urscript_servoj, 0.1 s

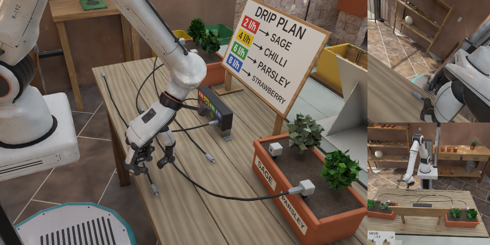R joints 19 26 119 -42 82 148, 367 -206 57, 2 -10 -99, -100 -6 -1, 12, tips 24 43 154, 25 91 157, 9 62 105, -14 57 94, -30 55 84. Torso joints 518. Base. Camera 211 -817 683, 31 75 -59, 92 -38 0
servoj([0.3374, 0.4538, 2.0726, -0.7373, 1.4268, 2.5868])
rq_move(232)
set_thumb([0.024, 0.043, 0.154])
set_index([0.025, 0.091, 0.157])
set_middle([0.009, 0.062, 0.105])
set_ring([-0.014, 0.057, 0.094])
set_little([-0.030, 0.055, 0.084])
set_torso([0.518])
set_base([0.000, 0.000, 0.0000])

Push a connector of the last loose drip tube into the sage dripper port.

servoj([0.3275, 0.4981, 2.1011, -0.7020, 1.3431, 2.6362])
set_thumb([0.024, 0.042, 0.155])
set_index([0.025, 0.091, 0.156])
set_middle([0.009, 0.062, 0.106])
set_base([0.000, 0.000, 0.0001])
